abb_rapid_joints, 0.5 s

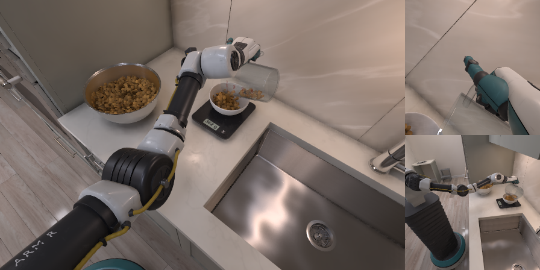R joints 55 32 41 -6 -37 17, 662 -647 1127, 34 -38 -86, 75 -45 49, 0, tips 66 95 79, 23 45 60, 5 46 58, -12 43 53, -29 46 54. Torso joints 442. Camera 91 -436 1550, 58 -10 -81, -11 -99 4
MoveAbsJ [55.5,31.6,41.4,-5.9,-36.5,17.1], vmax, fine, tool0;
g_MoveTo 0.0;
Set_thumb [66.5,94.7,79.0];
Set_index [22.6,45.1,59.9];
Set_middle [4.8,45.8,57.9];
Set_ring [-12.4,43.2,53.2];
Set_little [-29.4,46.1,54.0];
Set_torso [441.6];

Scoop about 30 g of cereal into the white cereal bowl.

MoveAbsJ [53.9,32.7,43.8,-2.8,-36.9,17.8], vmax, fine, tool0;
Set_thumb [64.0,95.7,79.6];
Set_index [22.9,46.2,57.2];
Set_middle [4.8,47.7,55.1];
Set_ring [-12.4,44.5,50.7];
Set_little [-29.4,46.6,53.6];
